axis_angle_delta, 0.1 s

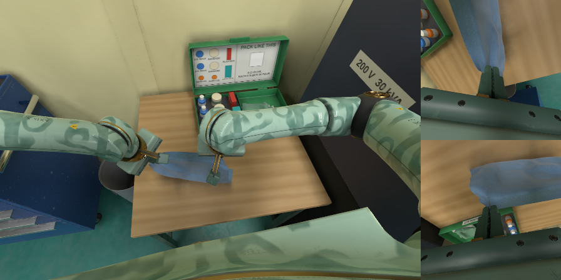R 371 -94 200, 29 -6 -95, 21 98 0, 2. L 406 91 174, 25 -23 -94, -67 66 -34, 2. Base. Head -11 56. Camera 105 -14 688, 55 -11 -83, -20 -98 0

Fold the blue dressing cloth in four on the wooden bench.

right position: -1.0 0.2 -1.1; rotation: 0.07 0.36 -0.93 2.1; gripper: 0.5
left position: -0.6 0.3 -0.9; rotation: 0.17 0.85 -0.49 0.9; gripper: 0.4
base: 0.0 0.0 0.0
head: 0.1 0.0
